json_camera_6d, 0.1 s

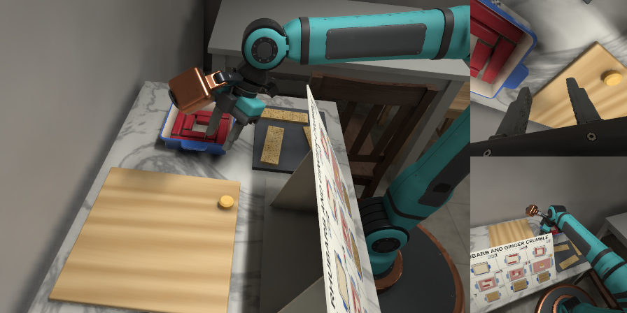R -35 -43 775, -40 77 49, 68 61 -39, 46. Base. Camera 606, 7 -72 -69
{"arm": {"position": [-0.035, -0.043, 0.775], "rotation": [0.606, -0.179, 0.775, 0.685, 0.613, -0.394], "gripper": 0.046}, "base": [0.000, 0.000, 0.000]}

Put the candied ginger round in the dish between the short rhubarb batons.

{"arm": {"position": [-0.027, -0.025, 0.757], "rotation": [0.453, -0.141, 0.880, 0.792, 0.517, -0.325], "gripper": 0.046}, "base": [0.000, 0.000, 0.000]}
